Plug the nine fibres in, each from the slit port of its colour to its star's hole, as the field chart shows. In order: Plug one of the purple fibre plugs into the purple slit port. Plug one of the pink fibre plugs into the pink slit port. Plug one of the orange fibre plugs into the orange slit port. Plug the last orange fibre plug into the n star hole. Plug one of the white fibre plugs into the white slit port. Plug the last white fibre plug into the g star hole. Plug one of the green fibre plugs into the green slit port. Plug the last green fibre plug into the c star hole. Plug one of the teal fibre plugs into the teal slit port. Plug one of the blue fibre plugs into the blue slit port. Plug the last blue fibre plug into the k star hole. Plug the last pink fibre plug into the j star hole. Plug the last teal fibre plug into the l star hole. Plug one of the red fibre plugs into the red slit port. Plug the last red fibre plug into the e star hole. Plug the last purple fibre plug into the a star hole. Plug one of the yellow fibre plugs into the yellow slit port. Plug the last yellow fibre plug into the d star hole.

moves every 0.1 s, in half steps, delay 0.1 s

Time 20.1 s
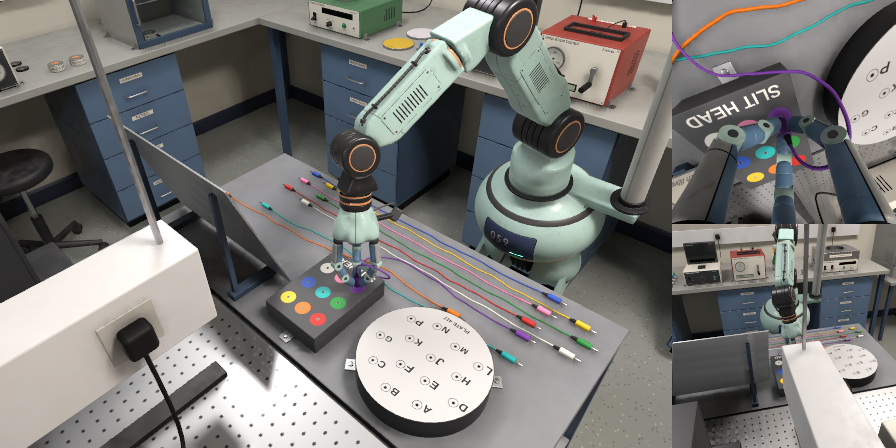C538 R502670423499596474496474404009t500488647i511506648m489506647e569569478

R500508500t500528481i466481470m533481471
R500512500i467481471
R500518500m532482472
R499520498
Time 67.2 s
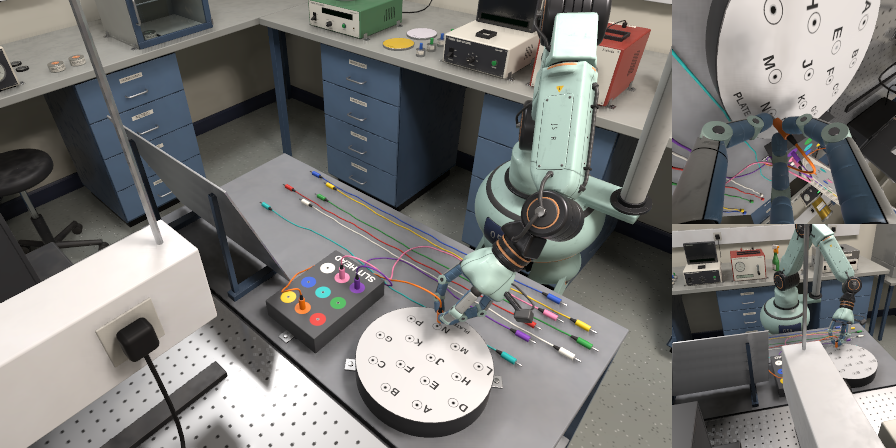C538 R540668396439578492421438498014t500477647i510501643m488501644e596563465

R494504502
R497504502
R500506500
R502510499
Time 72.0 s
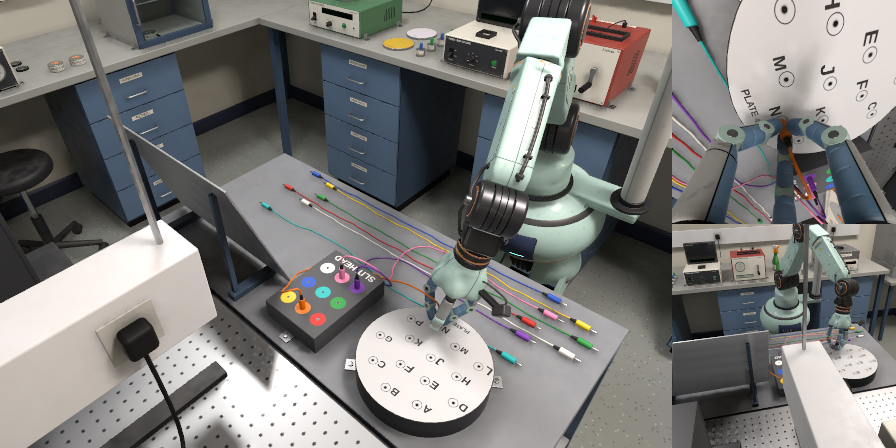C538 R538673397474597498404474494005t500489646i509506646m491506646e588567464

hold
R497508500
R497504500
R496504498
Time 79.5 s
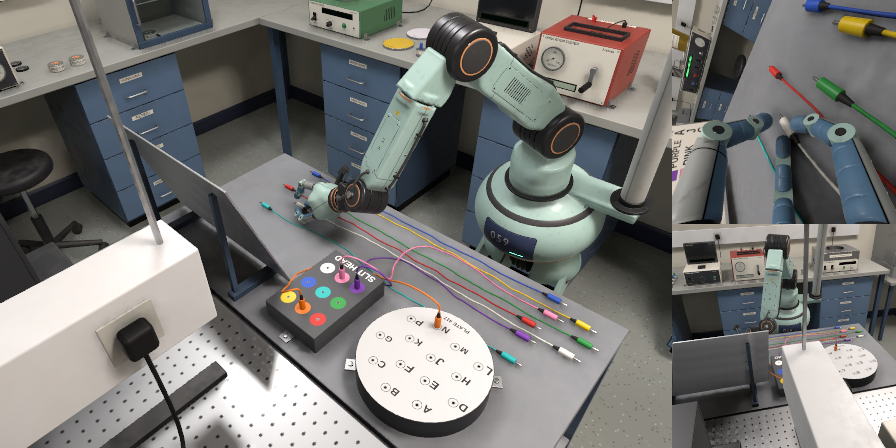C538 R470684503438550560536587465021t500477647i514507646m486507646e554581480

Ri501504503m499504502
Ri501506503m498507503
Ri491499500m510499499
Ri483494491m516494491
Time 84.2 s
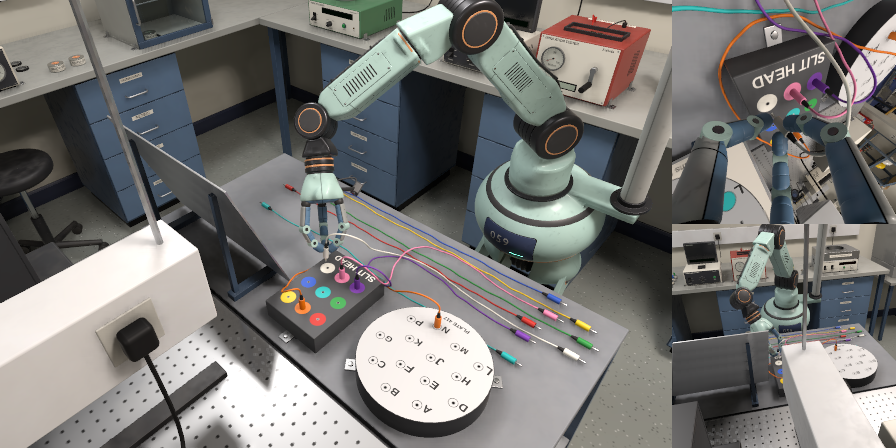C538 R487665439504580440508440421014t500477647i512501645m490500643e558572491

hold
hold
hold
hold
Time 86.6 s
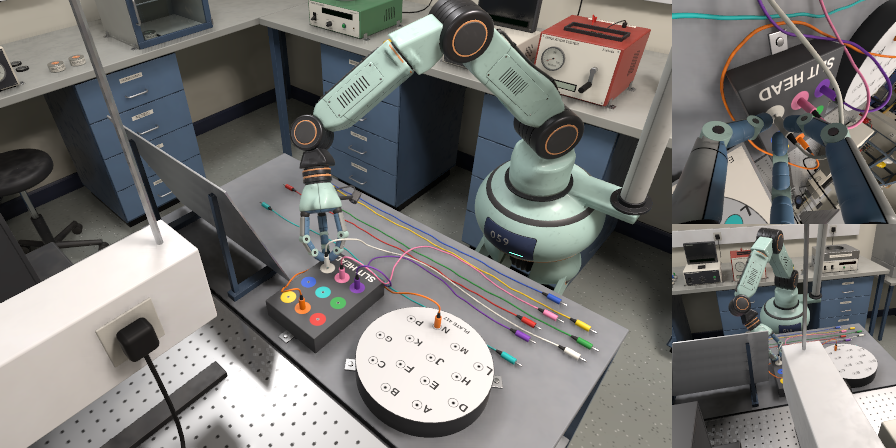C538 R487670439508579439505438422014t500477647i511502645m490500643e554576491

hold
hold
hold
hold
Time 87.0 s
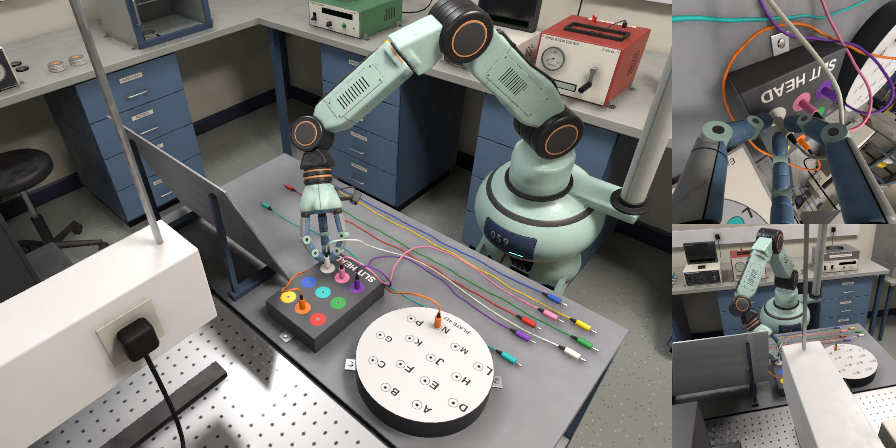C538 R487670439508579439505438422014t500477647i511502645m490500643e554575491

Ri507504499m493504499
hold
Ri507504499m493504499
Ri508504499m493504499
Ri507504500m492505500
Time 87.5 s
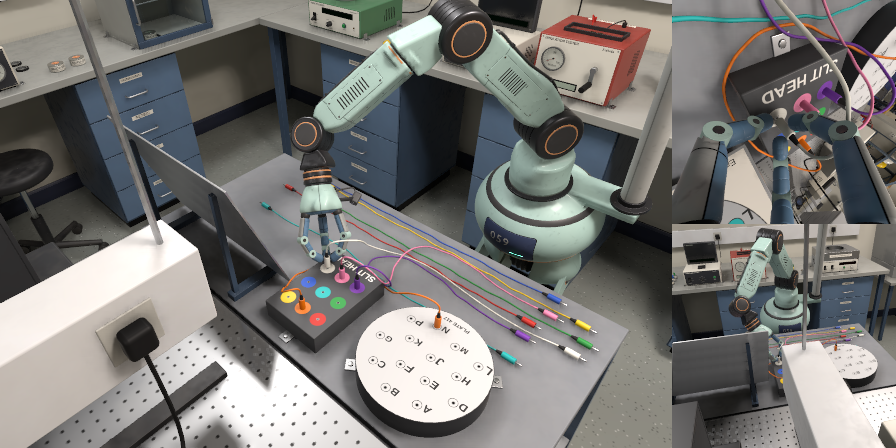C538 R487671439508579439505438421022t500478646i517506644m484504642e554576491

Ri504502501m494503501
hold
Rt500499501m499500501
Rt500498501
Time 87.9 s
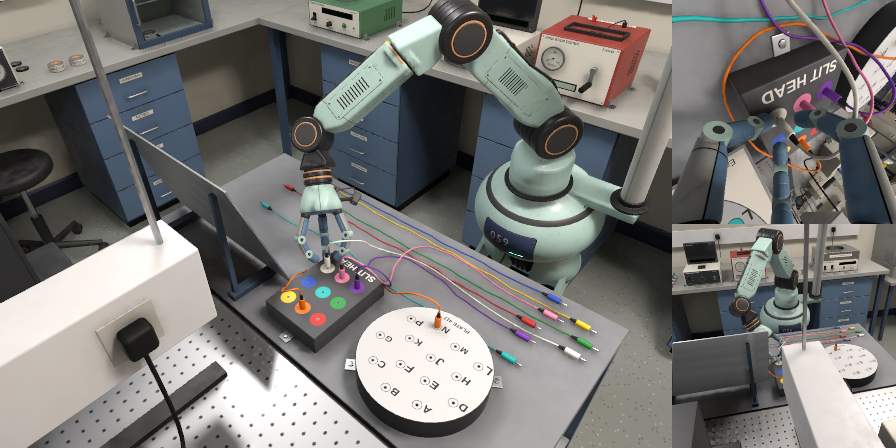C538 R487671439508579439505438421031t500478647i522508644m477508643e554576491

hold
Rt500497501
hold
R500502497504500499500t500499500i498503502m500506504
R503500493521500502500
R503498490542498507500i497503502m501504503
R503494488551498510500i498501501m503500501
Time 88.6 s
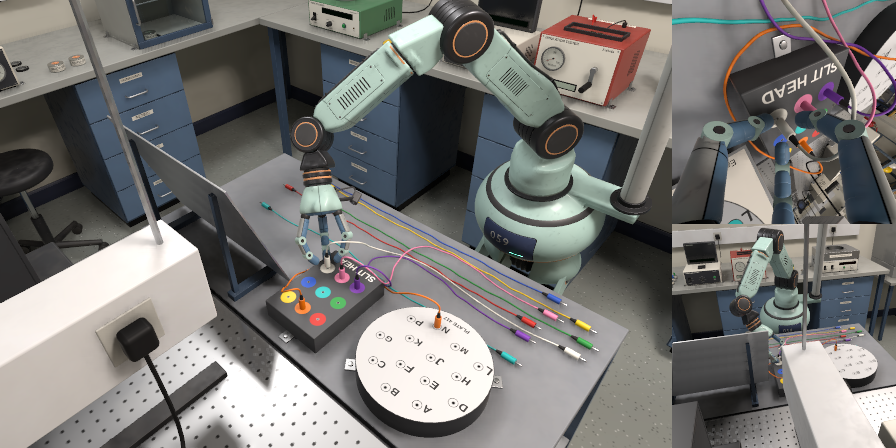C538 R487671439507585448506447415032t500478646i521511646m477513646e557574488

R501494487550500511500t500501500i499500500m501500500
R499496491532500507500t500505498i494497497m505497498
Rt500501499i498498499m502499499
Rt500499501i501500501m501499501
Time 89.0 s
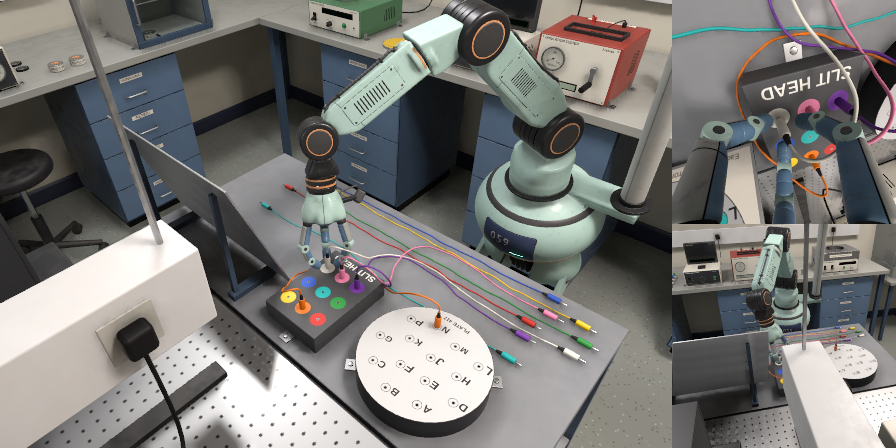C538 R487670437502596474508474404026t500480646i517510645m480512646e559574483

hold
Rm500500501
Ri501501500
hold
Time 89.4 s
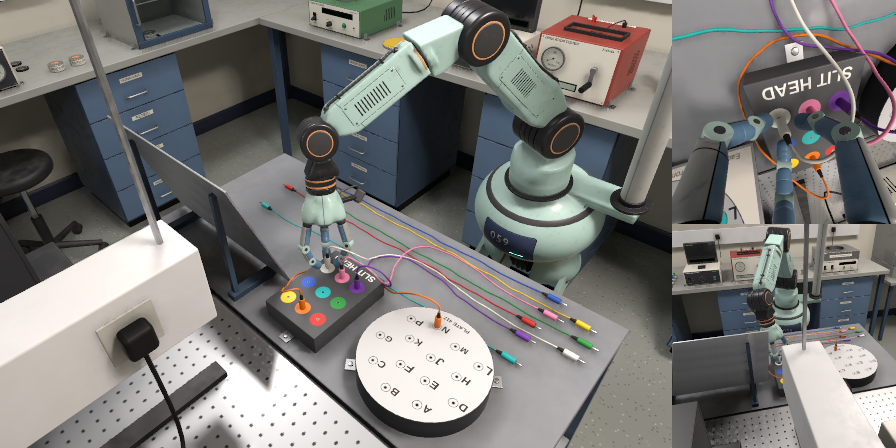C538 R487670437502596474508474404029t500478647i519511647m480512647e559574483

hold
Rt500502500i499500500m501499500
Rt500506500i496498500m505497500
hold
Rt500506500i496497500m505497500
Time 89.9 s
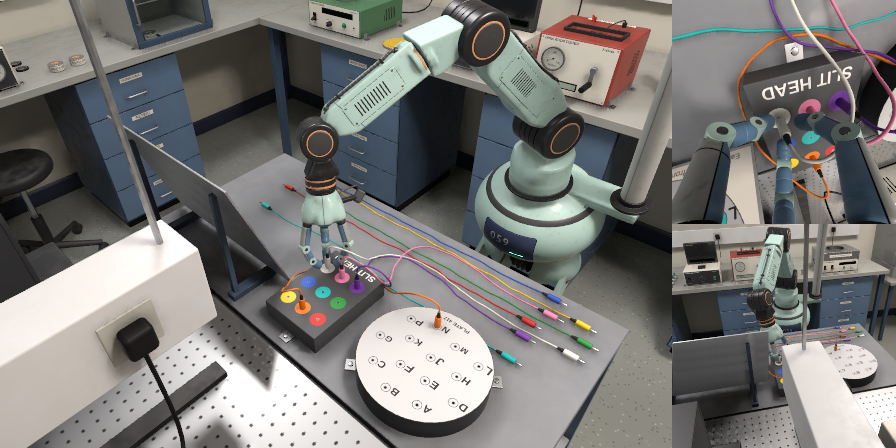C538 R487670437502596474508474404022t500482647i517510647m484510647e559574483

Rt500506500i496497500m505497500
Rt500506500i496497500m505497500
Rt500506500i495498500m505497500
Rt500501499i495498500m505497500
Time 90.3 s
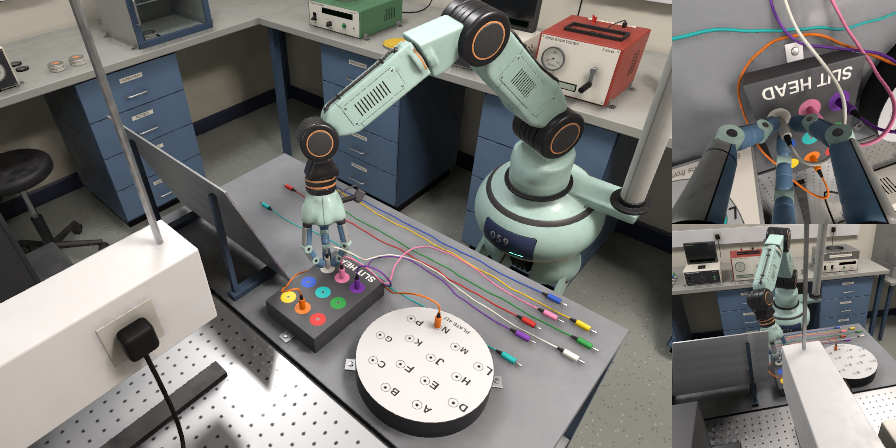C538 R487670437502596474508474404011t500487648i513507647m488507647e559574483

Ri495498500m501499499
Rt500509496i492496496m509495495
R500500500t500520490i480489486m521488485
Rt500528483i470483474m532482474
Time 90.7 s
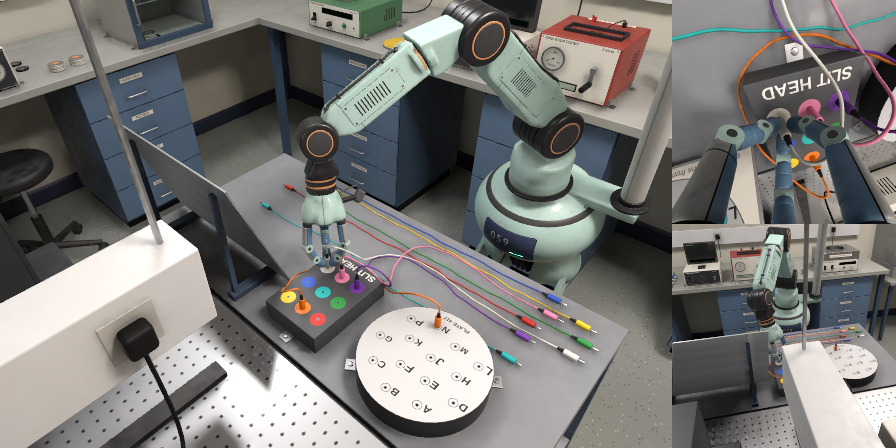C538 R487670437502596474508474404007t500489647i510506647m490506647e559574483

Rt500523487i476486481m526485480
Rt500523486i475485480m528484479
Rt500526484i472484477m530482475
Rt500528481i470482473m533481471
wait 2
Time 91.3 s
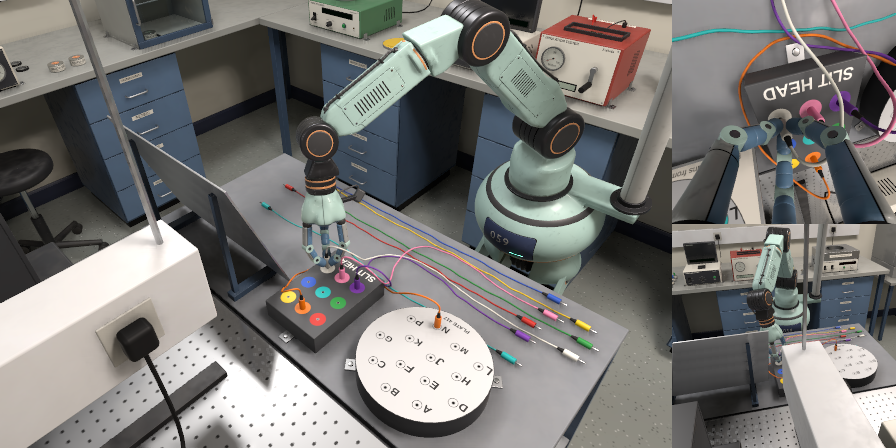C538 R487670438502597474508474404005t500490646i509506646m490506647e559574483

Rt500527482
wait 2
R500502497
R500508497
R500514497
R500518497
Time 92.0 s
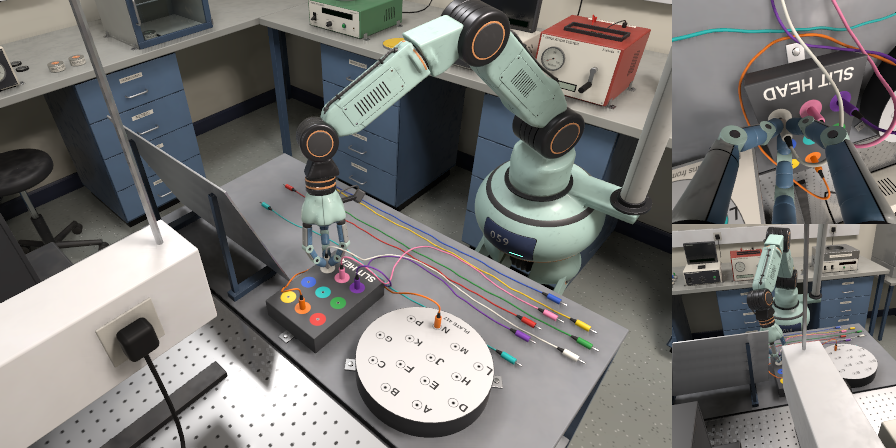C538 R487671438502597474508474404005t500491646i509506646m490506647e559574483

R500522497
R500524497
R500520497
hold
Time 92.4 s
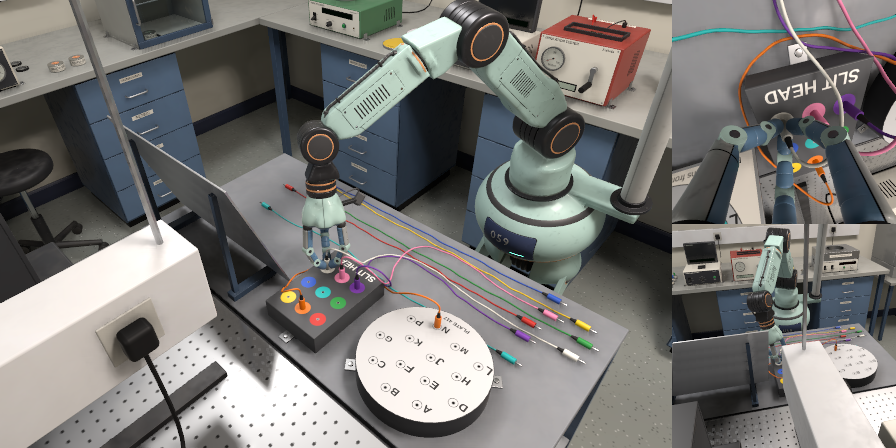C538 R487673438502596474508474404005t500491646i509506646m491507646e559575482

hold
R502508496
R502506496
hold
hold
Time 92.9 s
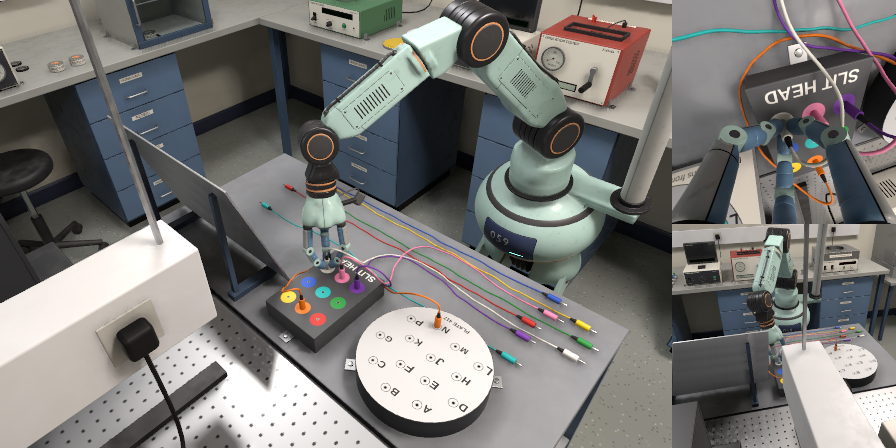C538 R487672438502596474508474404005t500491646i509506646m490507646e559575482

Rt500508494i489493492m514491490
Rt500491498i507504500m493504500
Ri507504499
R500506497t500491497i507505499m493505499
Rt500490500i505503500m495504500
Rt500491503i500500502m500500501
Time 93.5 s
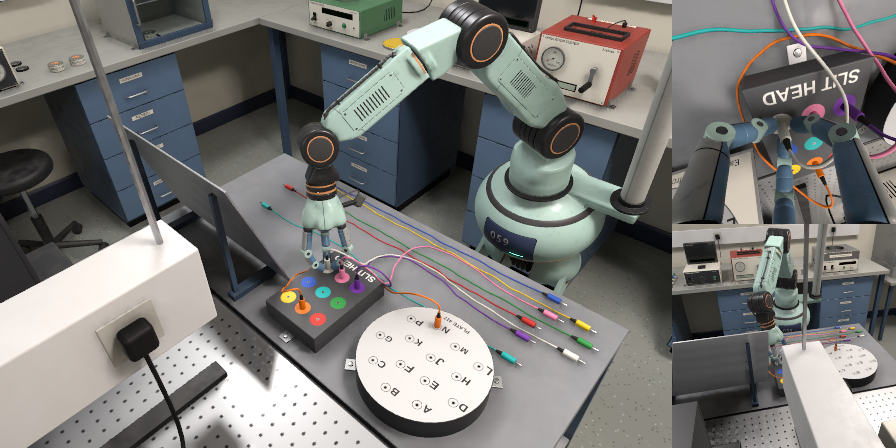C538 R487673437502596474508474404021t500481643i516509644m484510645e559575482

Rt500495504
Rt500500505i497498501m503498501
Rt500504504i498499500
Rt500505504
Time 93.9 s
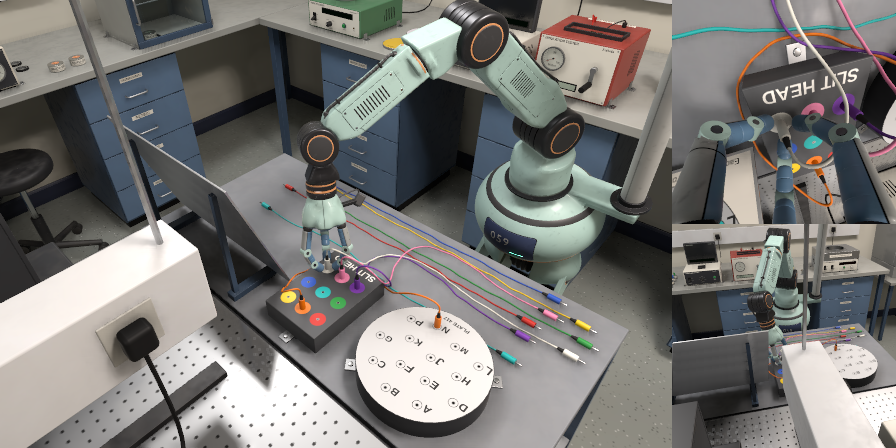C538 R487673437502597474508474404021t500480646i515509646m485510647e559575482

Rt500502503
Rt500496502
R502502499t500489500
R500484500t500491498
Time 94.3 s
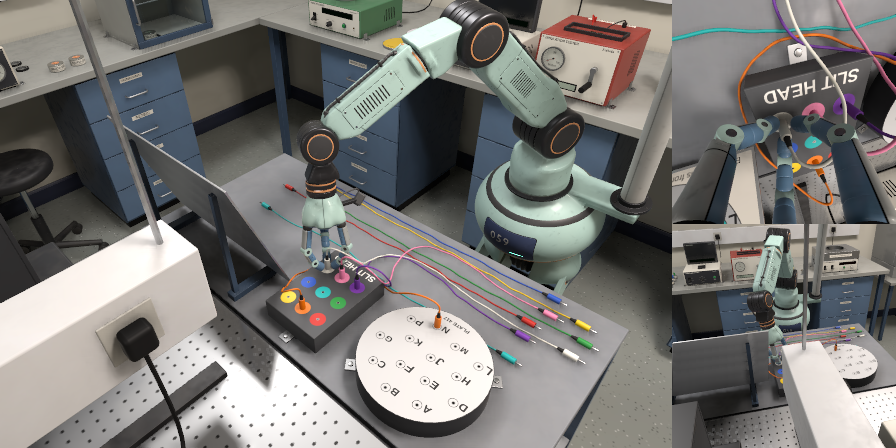C538 R487672437502597474508474404016t500485647i514509646m486509647e559575482

R501458502t500491497
R511428502504508495500t500496498
R526414498506516488500t500499500m499499500
R551430488509526479500t500501502
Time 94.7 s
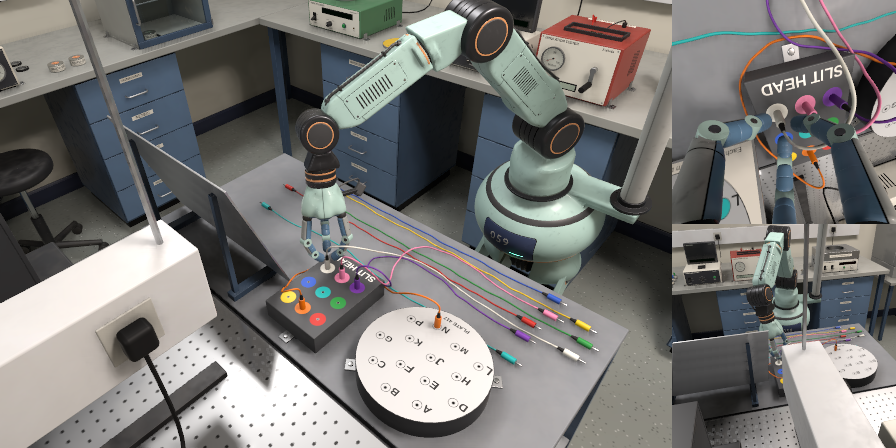C538 R489661438503597475504475403023t500475645i514509646m486509647e563570484

R572454480513538471500
R581480476517542468500t500502501i501500500
R586492475517544465500
R581502476517542465500
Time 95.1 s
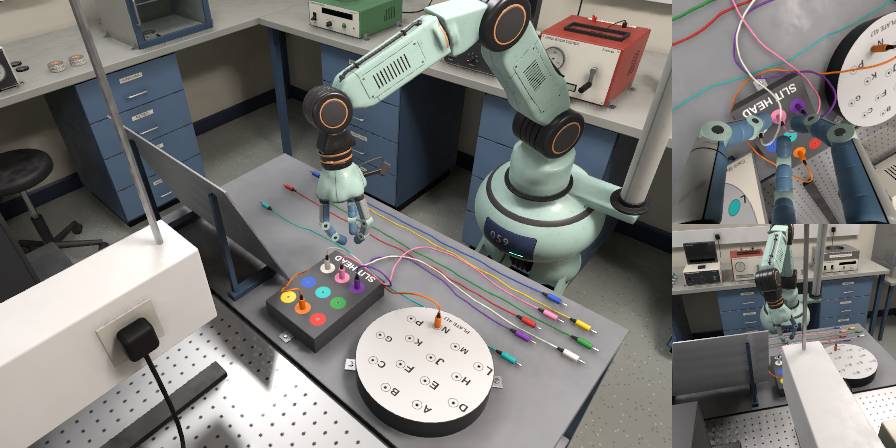C538 R505653434517597482473487405022t500477647i515509646m485508647e569567482

R580508477515542467500
R574510476515542467500
R574510476515544467500
R571514476515542467500
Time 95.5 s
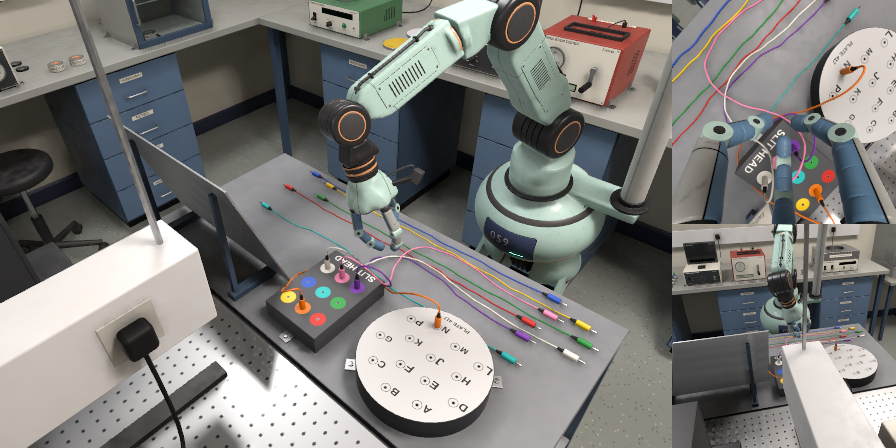C538 R522654429535592485443508418022t500477647i515509646m485508647e571567480

R568514475515542467500
R567514474515542467500
R566516475515542467500
R566516475515542467500
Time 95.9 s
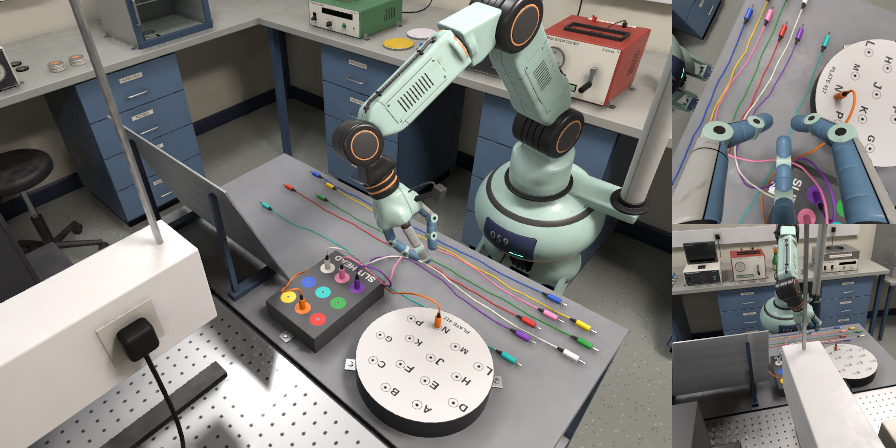C538 R538657423551584481425533442022t500477647i515509646m485508647e571568477

R566518472515544469500
R568520471515544469500
R567520469515544467500
R567522469515542467500
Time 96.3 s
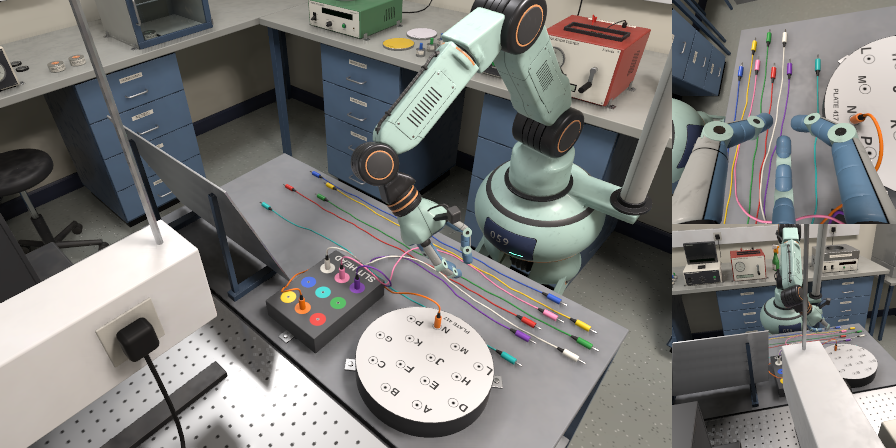C538 R553661416562573472422556473022t500477647i515509646m485508647e573568476

R567524469515542469500
R571524468515544469500
R571526468514544468500
R573530464514542468500
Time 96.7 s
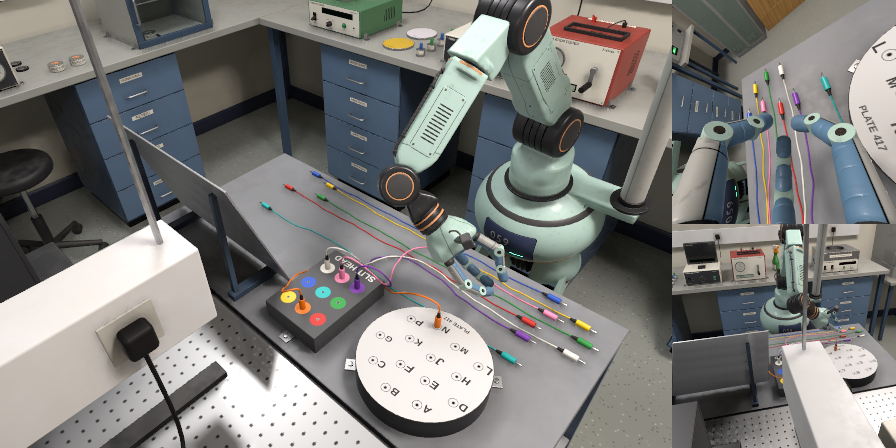C538 R568666409567561458434575504022t500477647i515509646m485508647e575567474

R575534463515542469500
R569538465514538472500
R555540470511532477500
R538540475505520486500
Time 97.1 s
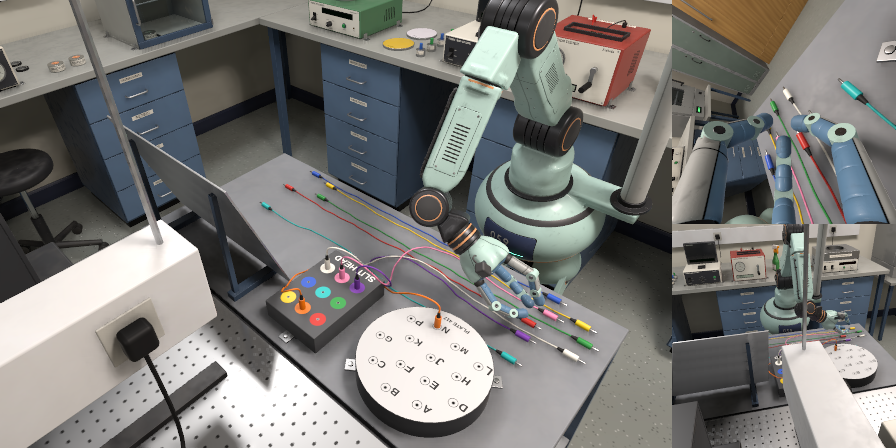C538 R583673401566552445457586529022t500477647i515509646m485508647e576569469

R525534480504510495500
R512520489
hold
hold
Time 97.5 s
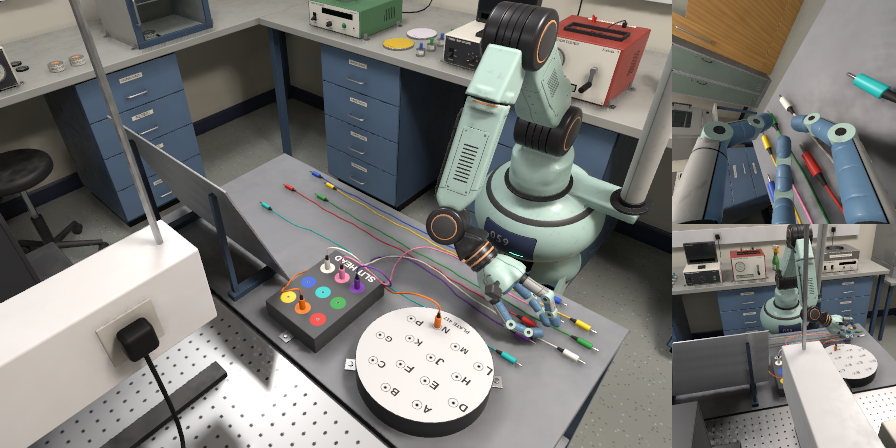C538 R587679397564550442463586534022t500477647i515509646m485508647e575572466

hold
R514502485
R525504470
R533508461500502500500
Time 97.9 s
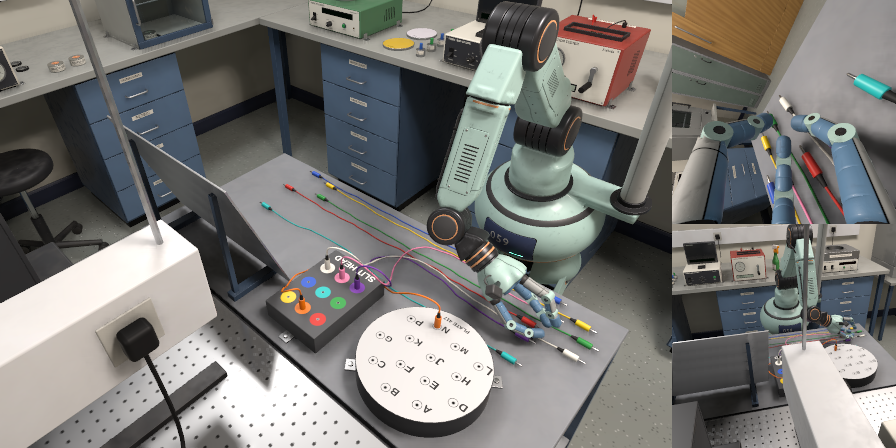C538 R589679395564550442463586534022t500477647i515509646m485508647e577572464

R533512461
R526518471
R516524481
R509524491
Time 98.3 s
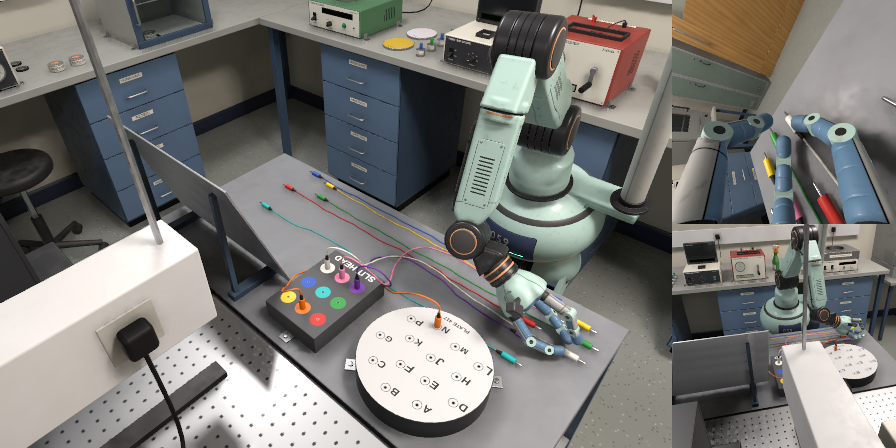C538 R595682388563550441463586534022t500477647i515509646m485508647e578575459

R505522496
hold
Ri500504502m500503501
Ri499508503m500507501
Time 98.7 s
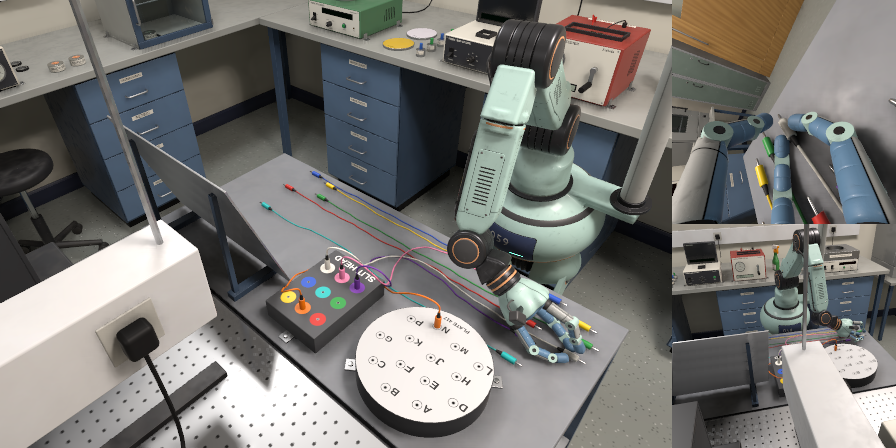C538 R596685387563550441463586534020t500477647i515505646m485506646e578576458

Ri499512503m500510501
R502506499i489503501m510502500
Ri482496491m517495491
Ri484496491
Ri488500493m513498493
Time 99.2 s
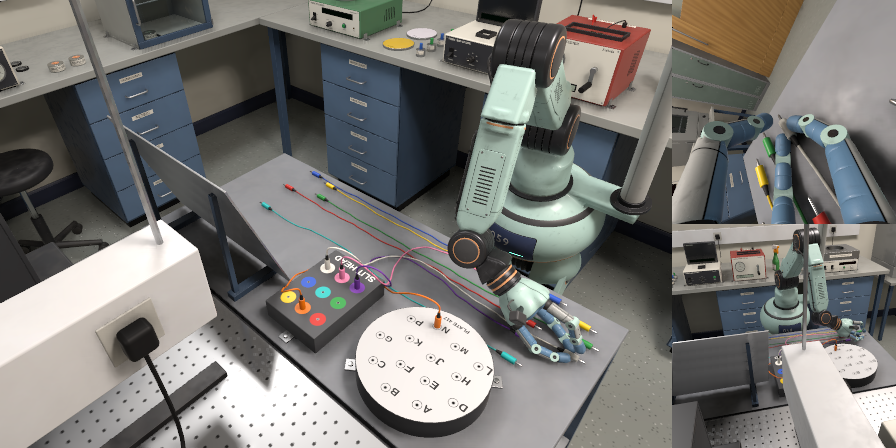C538 R596685387563550441463586534015t500477647i511504647m489504646e578577458

Ri489503495m512501495
hold
hold
hold
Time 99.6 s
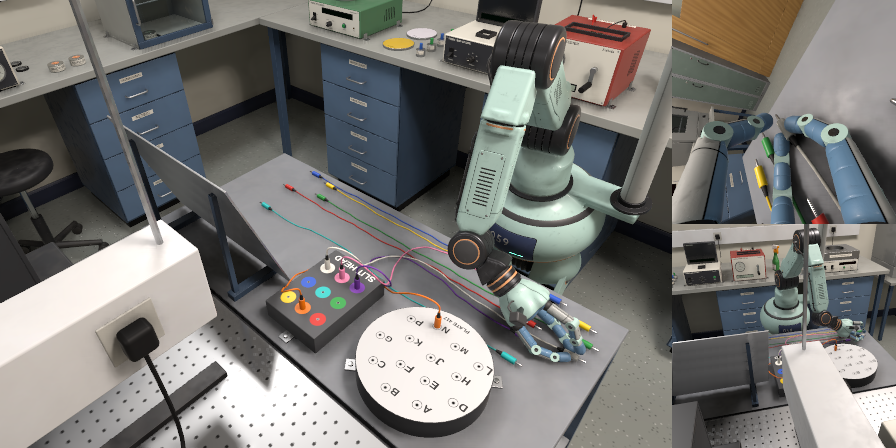C538 R596685387563550441463586534014t500477647i511503645m489503645e578577458

hold
hold
Ri484494490m516494490
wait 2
Ri484498492m515497492
Rm515499493
